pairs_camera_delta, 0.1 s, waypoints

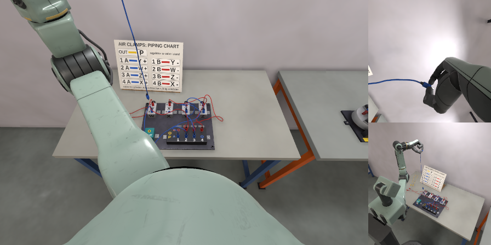R -133 -447 322, 70 1 72, -18 -97 19, 0, tips 22 42 129, 24 68 131, 8 54 76, -13 51 67. Base. Head 0 56. Camera 811, 0 -56 -83

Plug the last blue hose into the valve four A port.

position x=+105 y=+10 z=-8 rotation rx=+0.1 ry=+7.8 rz=+11.6 grip=-1 thumb thumb_x=+1 thumb_y=+10 thumb_z=-5 index index_x=+2 index_y=-10 index_z=-6 middle middle_x=+0 middle_y=+0 middle_z=+0 ring ring_x=+0 ring_y=-1 ring_z=+1 | base forward=+0 left=+0 turn_left=+0.0 | head pan=-0.2 tilt=+0.0
